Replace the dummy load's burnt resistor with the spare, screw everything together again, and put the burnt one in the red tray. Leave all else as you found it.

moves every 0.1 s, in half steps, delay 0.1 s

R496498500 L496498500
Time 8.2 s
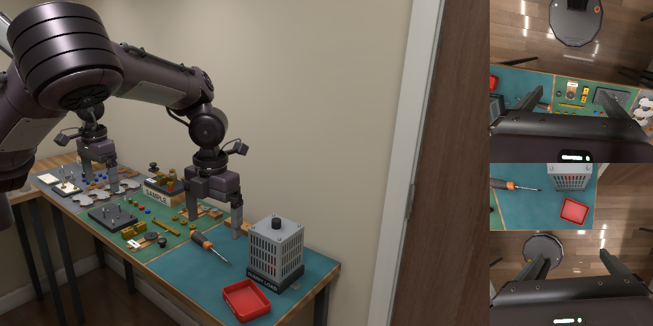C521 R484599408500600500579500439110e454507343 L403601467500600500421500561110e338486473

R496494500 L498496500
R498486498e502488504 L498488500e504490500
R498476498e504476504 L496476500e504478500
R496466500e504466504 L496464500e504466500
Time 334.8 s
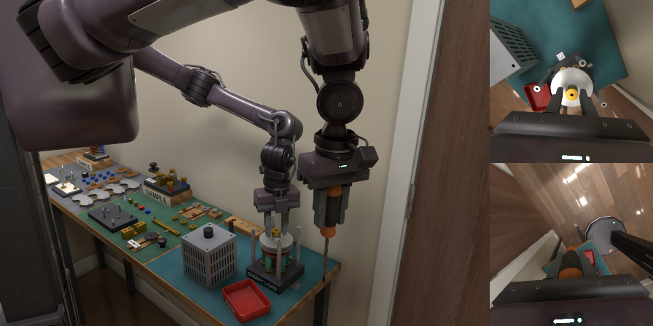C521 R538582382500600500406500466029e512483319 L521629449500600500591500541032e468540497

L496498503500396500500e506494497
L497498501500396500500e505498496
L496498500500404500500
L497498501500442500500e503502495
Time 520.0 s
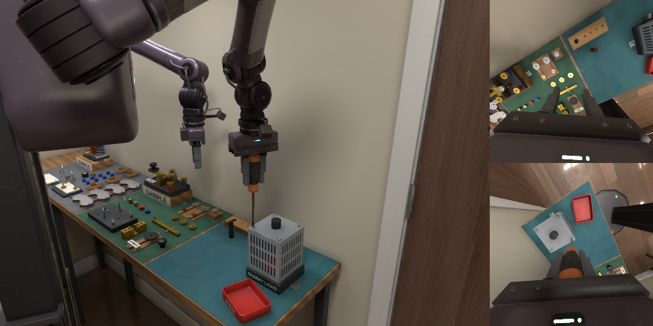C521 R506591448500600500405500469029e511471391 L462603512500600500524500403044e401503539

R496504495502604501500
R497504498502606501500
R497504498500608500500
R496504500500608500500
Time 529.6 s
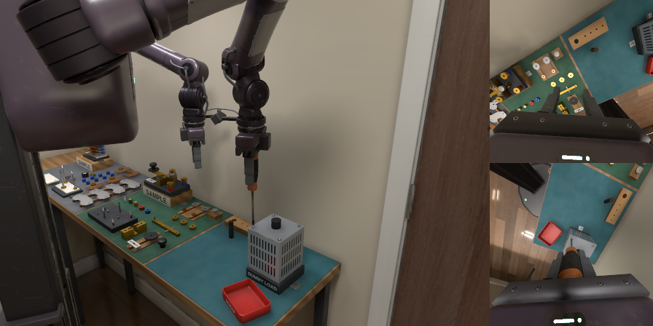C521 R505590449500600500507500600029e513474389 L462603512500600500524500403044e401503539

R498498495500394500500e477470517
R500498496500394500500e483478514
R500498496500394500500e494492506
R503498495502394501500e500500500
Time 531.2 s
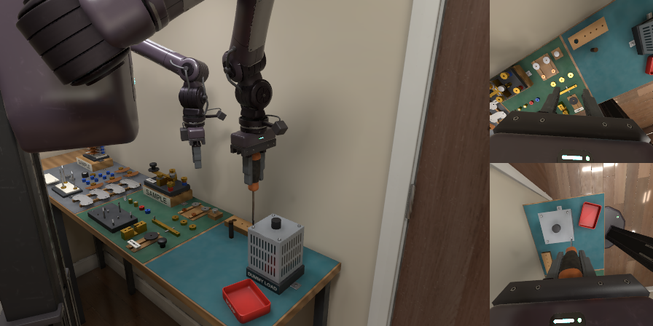C521 R506590448500600500429500429029e509469391 L462603512500600500524500403044e401503539

R498514499501514498500
R497510496501550498500
R497504496502586501500
R497504496502602501500
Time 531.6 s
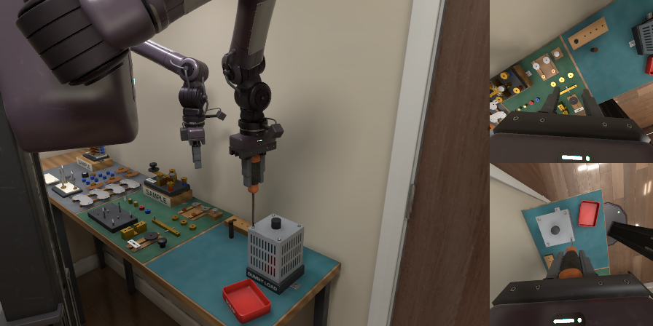C521 R506592448501600500413500451029e512473390 L462603512500600500524500403044e401503539

R497504496502606501500
R497504498502606501500
R497504498502606501500
R497504498503608499500
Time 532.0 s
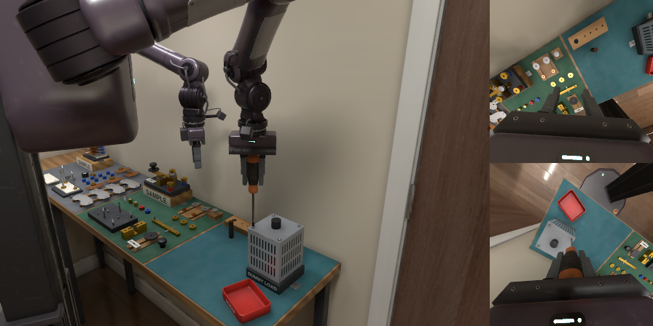C521 R506592448500600500404500529029e517481386 L462603512500600500524500403044e401503539

R497504498503608499500e514536492
R497504501500606500500
R497504501502606501500
R498504499502606501500
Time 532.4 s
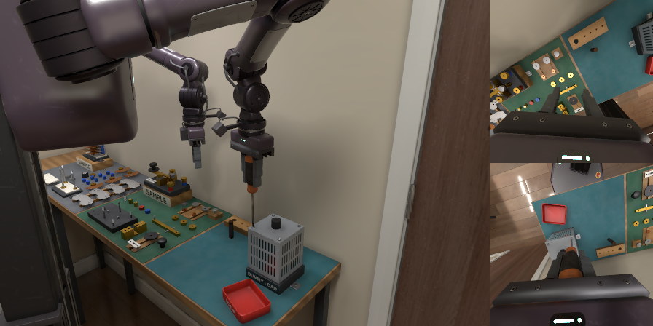C521 R505592448500600500455500589029e520488384 L462603512500600500524500403044e401502539

R498504499502606501500e507530492
R500504500502608501500
R498504499501606498500e504518497
R500504500501606498500e500510504
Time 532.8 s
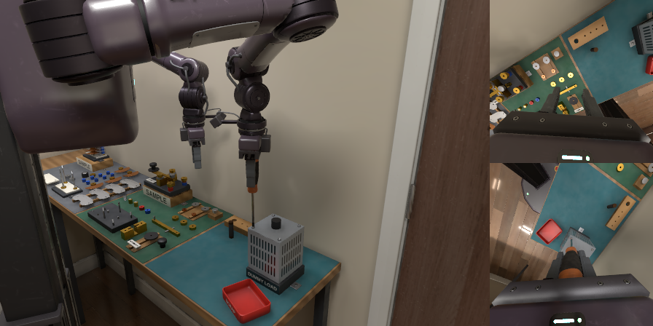C521 R505592449500600500535500594029e521493383 L462603512500600500524500403044e401503539

R500504500500606500500e499506506
R501504498500606500500e501508503
R501504498500606500500e499502502 Le501500498
R501504498502608501500e499502502
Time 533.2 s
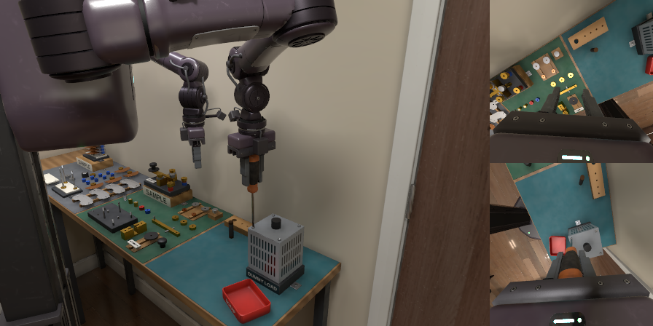C521 R505592449500600500592500540029e521494383 L462603512500600500524500403044e401502539

R501504498501606498500e500500500
R500504496501606498500e499502502
R502504497500606500500
R502504497500606500500
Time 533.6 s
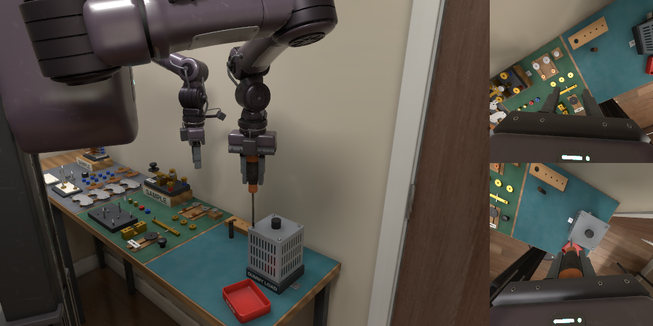C521 R506592449500600500592500461029e521495382 L462603512500600500524500403044e401503539

R500502496502600501500
R500496496503562499500
R499488497502514501500
R497488498500458500500
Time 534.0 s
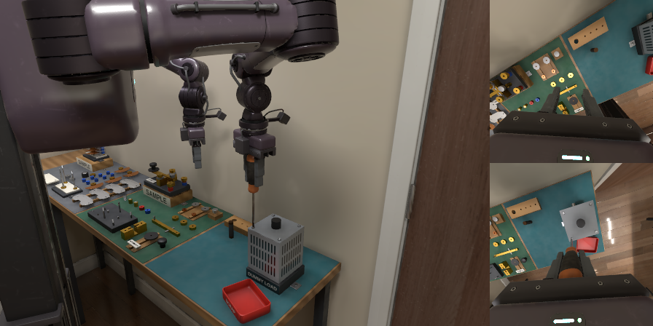C521 R506591449500600500556500417029e522499381 L462603512500600500524500403044e401503539

R495494497501414498500
R495498497501398498500
R497498498500396500500
R497498498500394500500e492470514
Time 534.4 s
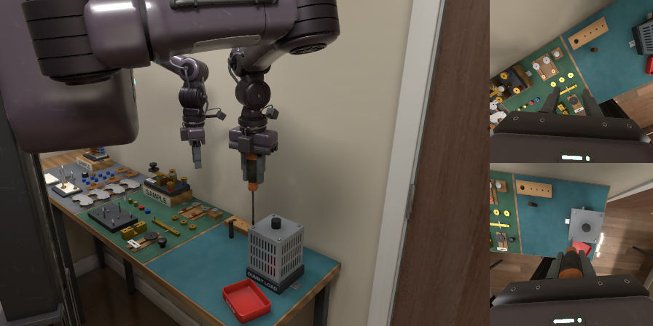C521 R506590449500600500594500467029e521495382 L462603512500600500524500403044e401503539

R497498498500394500500
R496498495500394500500
R496498495501394498500e490472515
R497498494501394498500
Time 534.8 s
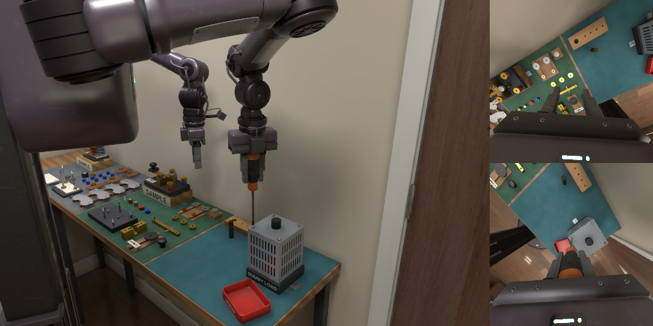C521 R505590449500600500589500546029e520488384 L462603512500600500524500403044e401503539

R497498494500394500500e488468514
R497498496500394500500
R497498496500394500500
R498498495500394500500e483468514
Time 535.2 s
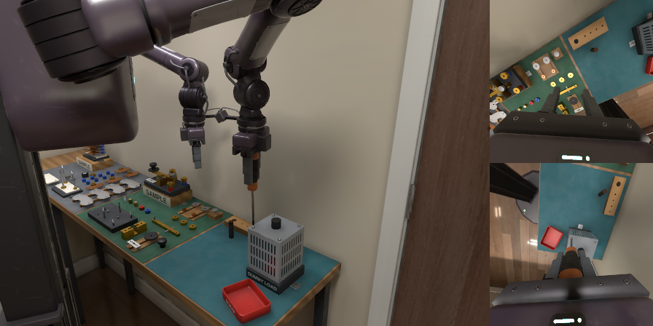C521 R505590449500600500527500596029e517481386 L462603512500600500524500403044e401502539

R499498493501394498500
R499498493501396498500
R498498495500396500500e479468518
R500498496500394500500
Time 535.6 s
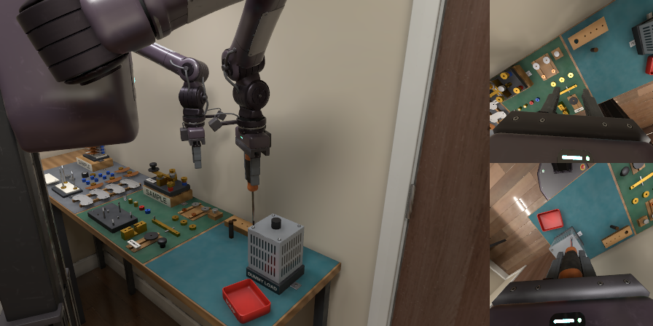C521 R505590448500600500448500586029e513473389 L462603512500600500524500403044e401503539

R502498497500394500500
R502498497500394500500e488488509
R502498497500394500500e500502500
R502498497500394500500e502504501
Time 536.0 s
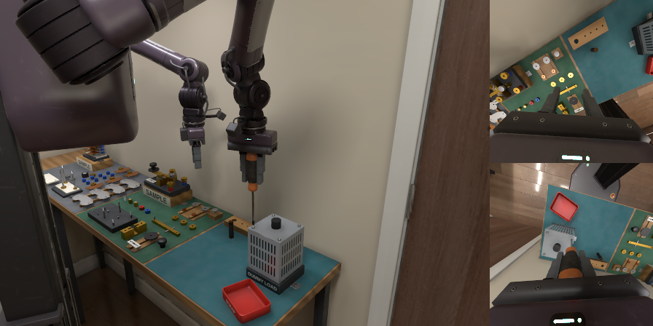C521 R506590448500600500402500520029e510470391 L462603512500600500524500403044e401503539

R502498497500394500500e498500503
R501498498500394500500e498500503
R500498500500402500500e502504501
R498498499500440500500
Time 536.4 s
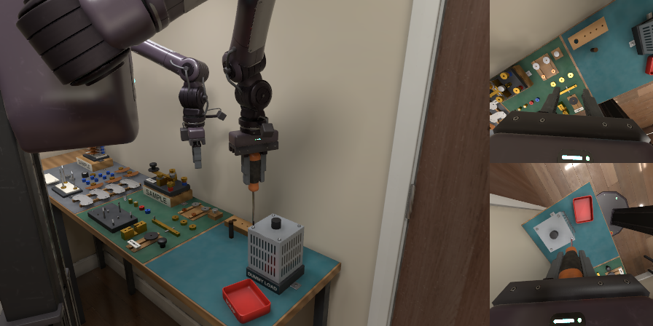C521 R506590448500600500418500443029e510470391 L462603512500600500524500403044e401503539

hold
hold
hold
R499506497502502501500
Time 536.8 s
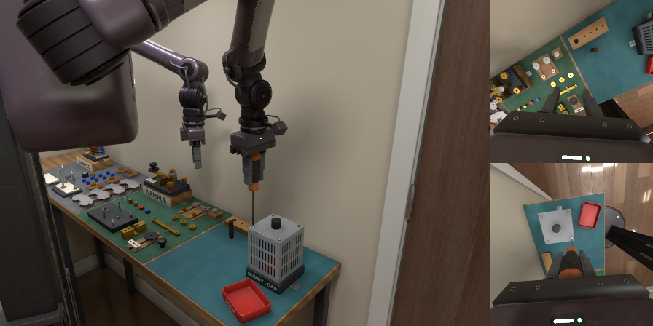C521 R506590448500600500429500430029e510470391 L462603512500600500524500403044e401503539

R499512497503512499500
R497508496501550498500
R497502496500586500500
R497502496502602501500
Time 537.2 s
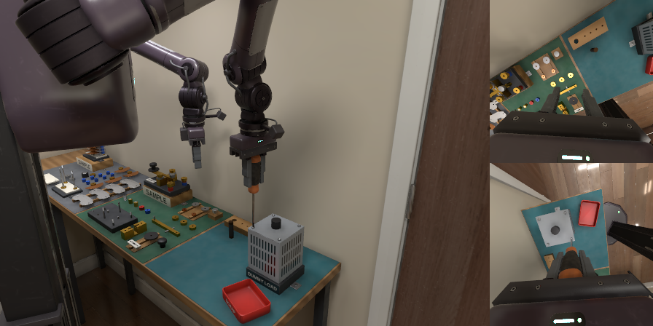C521 R506592448500600500413500451029e513474390 L462603512500600500524500403044e401503539

R497502496502606501500
R497502498502608501500
R497502498502606501500
R497502498500606500500
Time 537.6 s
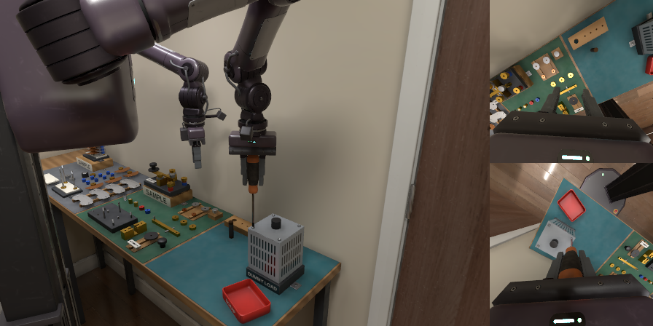C521 R506592448500600500404500529029e517482386 L462603512500600500524500403044e401503539

R496502500500606500500e511530492
R497502498501606498500
R497502498503608499500
R498502499502606501500
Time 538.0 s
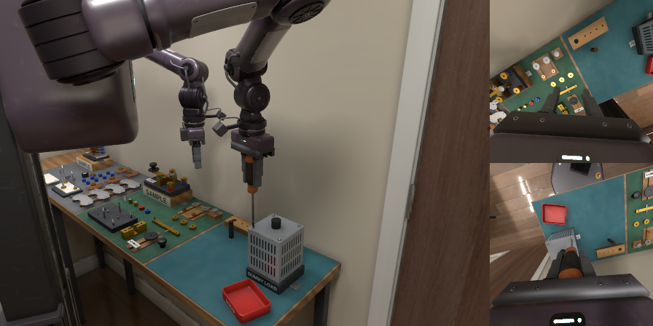C521 R505592448500600500455500589029e520489383 L462603512500600500524500403044e401503539

R500502500502606501500
R500502500500606500500e505532498
R500502500500606500500e501514503
R500502500501606498500e500506504
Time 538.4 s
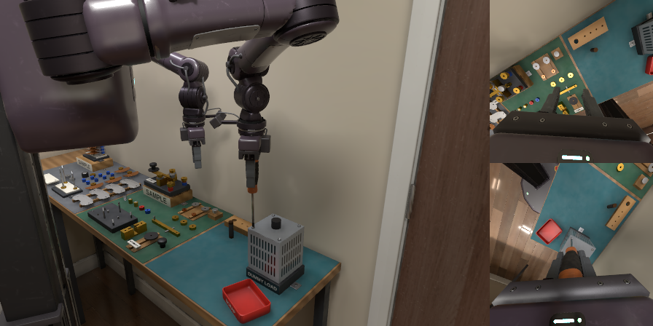C521 R505592449500600500534500594029e521494382 L462603512500600500524500403044e401502539

R500502500501606498500e497502505 Le503500499
R501502498500606500500e499500502
R501502498500606500500e499500502
R501502498500606500500e500504504
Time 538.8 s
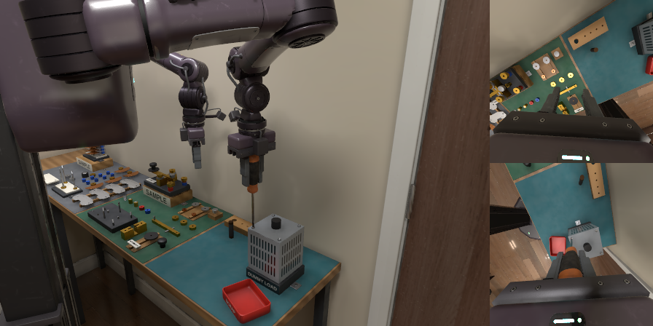C521 R505592449500600500592500539029e521494383 L462604512500600500524500403044e401503539

R501502498500606500500e500502504 Le504498500
R502502497501606498500e499504502
R502502497501604498500
R502502497500604500500e506526494
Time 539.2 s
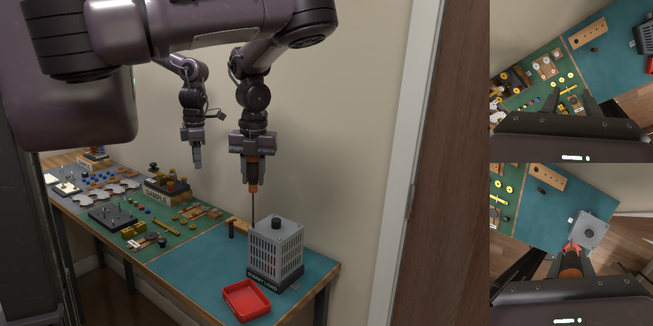C521 R506592449500600500592500460029e521496382 L462604512500600500524500403044e401504539

R502502497502598501500
R500494496502560501500e502506497
R499488497501512498500e498478503 Le500508500
R497488498501458498500e494462510
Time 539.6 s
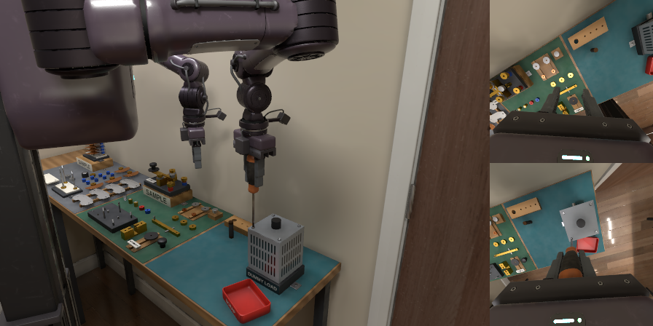C521 R507591449500600500556500417029e522497381 L462603512500600500524500403044e401502539

R494492499500412500500e490460513
R494496499500394500500e491464511
R496498495500394500500
R497498496500394500500
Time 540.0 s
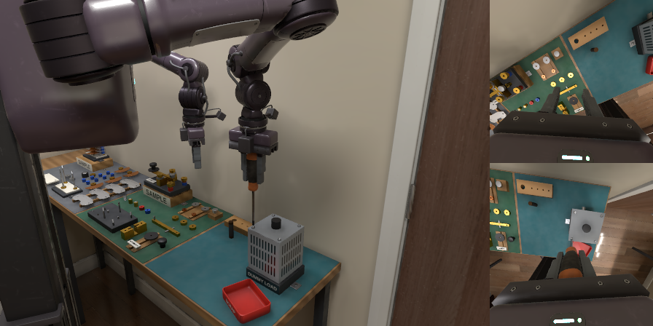C521 R506590449500600501595500468029e520489383 L462603512500600500524500403044e401503539

R497498496500392500500
R497498496501392498500
R495498497501392498500
R494498494500392500500
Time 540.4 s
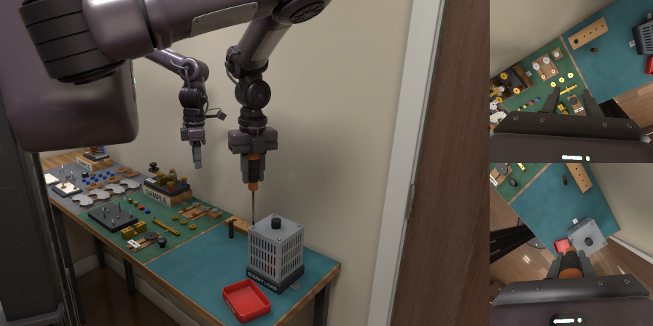C521 R506590449500600501587500548029e518483385 L462603512500600500524500403044e401503539

R497498494500392500500
R498498495501392498500e481466517
R498498495501392498500
R498498495500392500500
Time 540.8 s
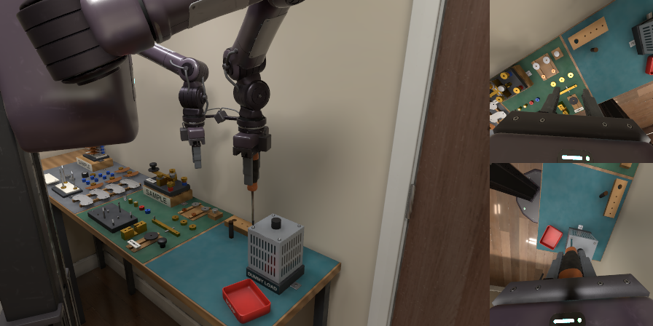C521 R505590449500600501522499597029e515476388 L462603512500600500524500403044e401503539

R498498495500392500500e476468519
R500498496500394500500
R500498496501400498500e488486509
R500498496501438498500
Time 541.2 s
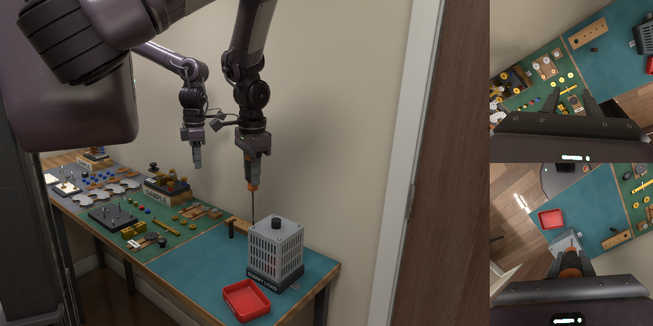C521 R505590448500600500444500583029e510470391 L462603512500600500524500403044e401503539

R500498496500480500500
hold
hold
R497506498500504500500
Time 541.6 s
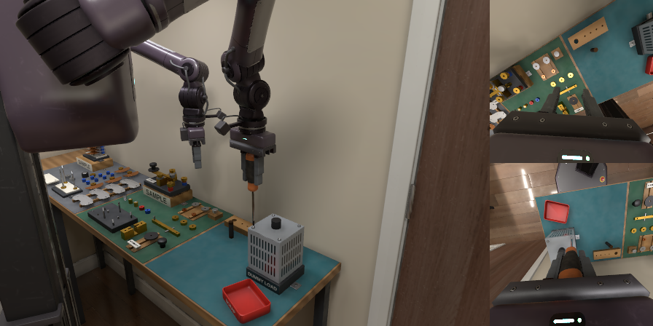C521 R506590448500600500430500571029e510470391 L462603512500600500524500403044e401503539

R497514498500512500500
R497510498500538500500
R498502499500568500500
R498502499502582501500
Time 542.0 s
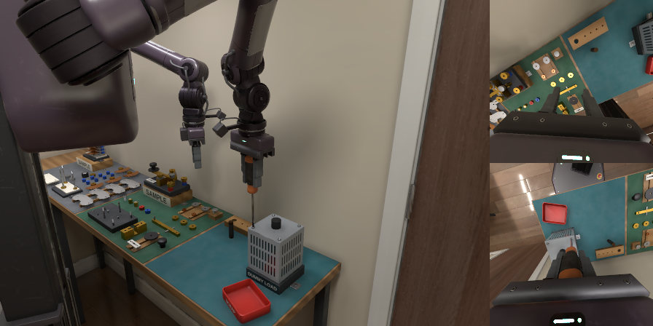C521 R505592448500600500447500585029e512474391 L462603512500600500524500403044e401503539

R498502499502584501500
R498502499502584501500
R498502499502582501500
R498502499500570500500e510522494
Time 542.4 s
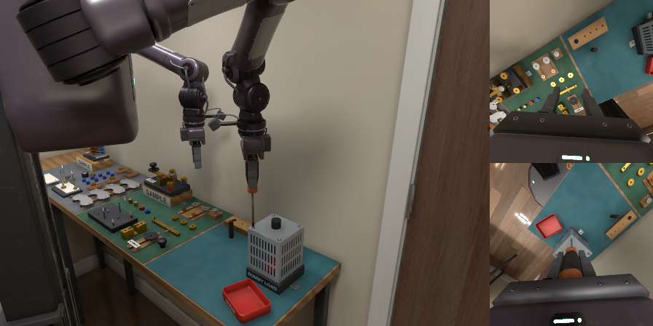C521 R505592449500600500508500600029e517480387 L462603512500600500524500403044e401503539

R498502499500556500500
R498502499500552500500
R499502497502552501500
R499502497502552501500
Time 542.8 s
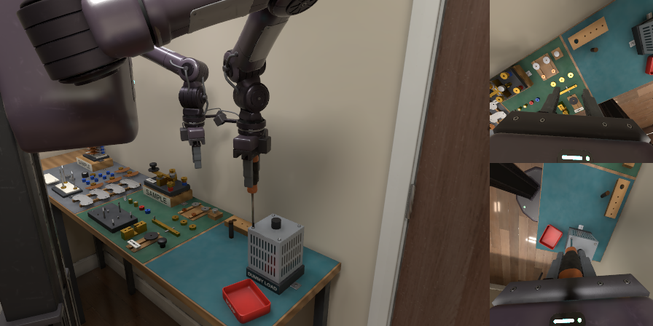C521 R505592449500600500549500587029e518484386 L462603512500600500524500403044e401503539

R499502497502552501500
R499502497500552500500e504518500
R499502497500552500500
R499502497500552500500
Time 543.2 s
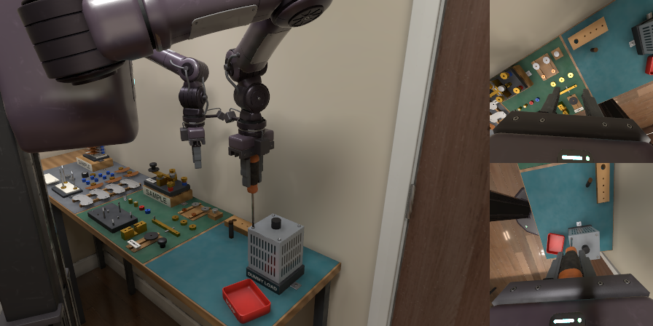C521 R505592449500600500578500562029e519488385 L462603512500600500524500403044e401503539

R499502497500552500500
R501502498502554501500e503518499
R501502498502554501500
R499502497502554501500
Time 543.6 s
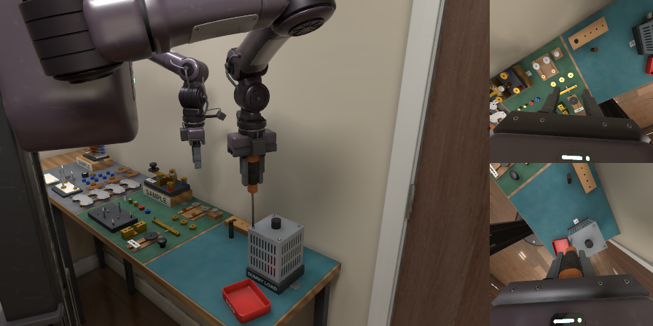C521 R506592449500600500596500528029e520491384 L462603512500600500524500403044e401503539

R499502497500552500500
R499502497500540500500
R499502497502528501500
R499502497502522501500
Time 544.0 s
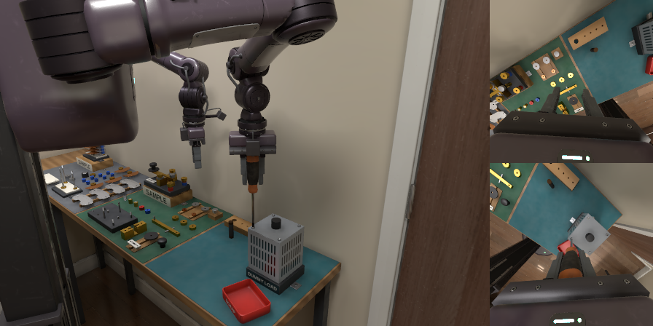C521 R506592449500600500600500498029e521494383 L462603512500600500524500403044e401503539

R499502497502522501500
R499502497502522501500
R499502497500522500500e500500500
R499502497500522500500
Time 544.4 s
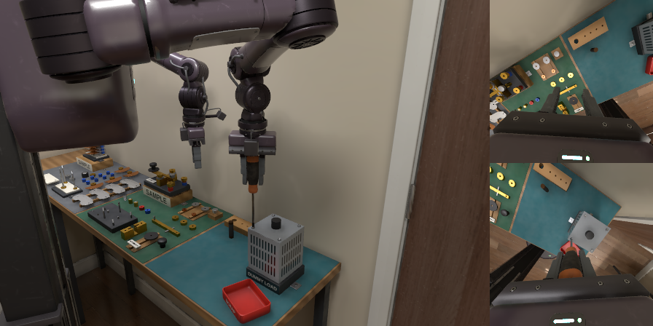C521 R506592449500600500599500484029e521494383 L462603512500600500524500403044e401503539

R499502497501522498500
R499502497501522498500
R499502497502522501500
R499502497502522501500
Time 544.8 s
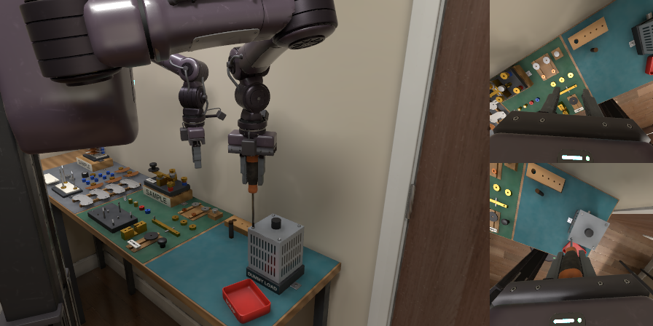C521 R506592449500600500596500472029e521495382 L462603512500600500524500403044e401504539

R499502497500522500500e500498504
R499498497500500500500e498500503 Le504500500
hold
hold
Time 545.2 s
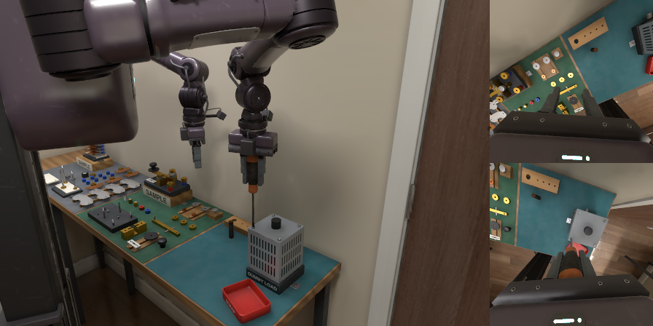C521 R506592449500600500594500467029e521495382 L462604512500600500524500403044e401504539

hold
hold
R497502496500510500500e499492502
R497502496500520500500e497486505
